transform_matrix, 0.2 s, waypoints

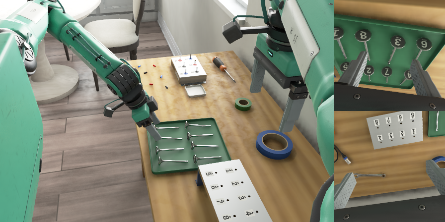R 576 46 373, 0 0 -100, 0 100 0, 110. L 412 363 67, 43 -5 -90, 12 99 1, 67. Camera 302 -346 702, 16 77 -62, 98 -20 0
right matrix: -1.000 0.000 -0.002 0.576 0.000 1.000 -0.002 0.046 0.002 -0.002 -1.000 0.373; gripper: 0.110
left matrix: -0.896 0.116 0.429 0.412 0.107 0.993 -0.045 0.363 -0.432 0.005 -0.902 0.067; gripper: 0.067

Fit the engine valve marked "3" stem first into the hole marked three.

right matrix: -1.000 0.000 -0.001 0.576 0.000 1.000 -0.001 0.046 0.001 -0.001 -1.000 0.373
left matrix: -0.873 0.142 0.467 0.408 0.129 0.990 -0.058 0.373 -0.470 0.009 -0.882 0.059; gripper: 0.037
